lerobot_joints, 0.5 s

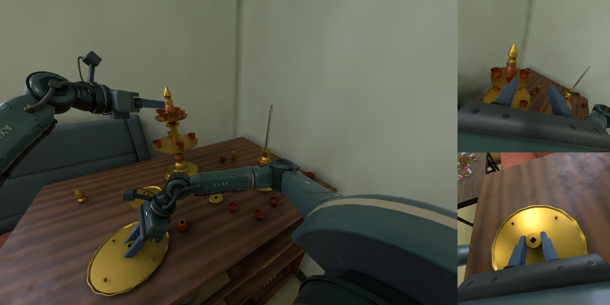R joints 66 40 -77 107 -91 49 -23, 450 -4 24, 10 71 -69, 99 -15 -1, 28. L joints 88 -3 -50 53 -88 49 -26, 616 -181 347, 31 -92 -24, -95 -32 2, 60. Torso joints 264. Base. Head -39 29. Camera 101 -57 439, 68 -55 -48, -63 -78 0
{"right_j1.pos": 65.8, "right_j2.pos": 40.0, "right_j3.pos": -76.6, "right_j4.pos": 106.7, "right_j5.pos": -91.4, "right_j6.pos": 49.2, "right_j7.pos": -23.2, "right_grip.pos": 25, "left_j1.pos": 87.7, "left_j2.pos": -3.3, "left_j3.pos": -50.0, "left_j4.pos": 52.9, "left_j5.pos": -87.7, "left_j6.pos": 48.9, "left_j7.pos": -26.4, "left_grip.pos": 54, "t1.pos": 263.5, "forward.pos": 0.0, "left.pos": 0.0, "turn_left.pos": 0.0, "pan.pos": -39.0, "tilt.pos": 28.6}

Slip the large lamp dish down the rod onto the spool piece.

{"right_j1.pos": 71.4, "right_j2.pos": 46.7, "right_j3.pos": -71.7, "right_j4.pos": 114.3, "right_j5.pos": -87.9, "right_j6.pos": 54.1, "right_j7.pos": -16.2, "right_grip.pos": 0, "left_j1.pos": 87.7, "left_j2.pos": -3.3, "left_j3.pos": -50.0, "left_j4.pos": 53.1, "left_j5.pos": -87.8, "left_j6.pos": 48.9, "left_j7.pos": -26.3, "left_grip.pos": 54, "t1.pos": 263.9, "forward.pos": 0.0, "left.pos": 0.0, "turn_left.pos": 0.0, "pan.pos": -39.2, "tilt.pos": 28.6}
